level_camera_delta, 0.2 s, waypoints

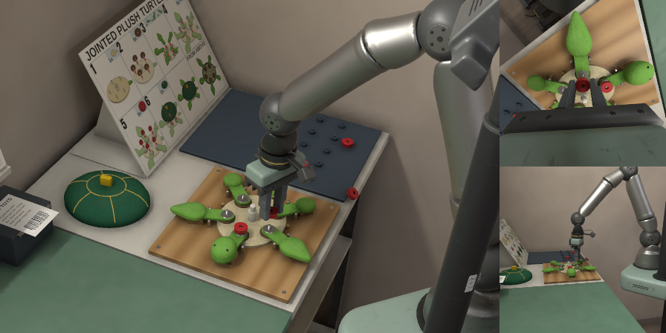R 108 1035 1220, 0 100 0, -76 0 -65, 25. Base. Camera 1104, 4 61 79, 100 -6 0

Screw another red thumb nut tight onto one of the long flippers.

R499511500500500500475
